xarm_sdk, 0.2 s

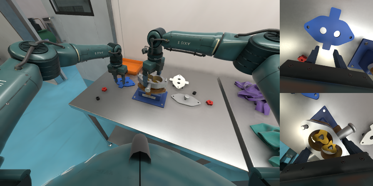R 528 -67 124, 0 0 -100, 70 -72 0, 98. L 615 135 47, 1 0 -100, -35 -94 -1, 46. Base. Head 0 45. Camera 113 0 437, 71 0 -70, 0 -100 0
right.set_servo_cartesian([527.9, -66.9, 124.0, -179.9, 0.2, 44.2])
right.set_gripper_position(761)
left.set_servo_cartesian([614.6, 134.7, 47.1, -179.6, -0.5, -20.7])
left.set_gripper_position(358)
base.move(0.0, 0.0, 0.0)
head.move(0.0, 44.7)

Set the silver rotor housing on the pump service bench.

right.set_servo_cartesian([526.8, -66.9, 173.0, -180.2, -0.1, 43.8])
right.set_gripper_position(683)
left.set_servo_cartesian([613.6, 134.7, 52.1, -179.5, -0.5, -20.7])
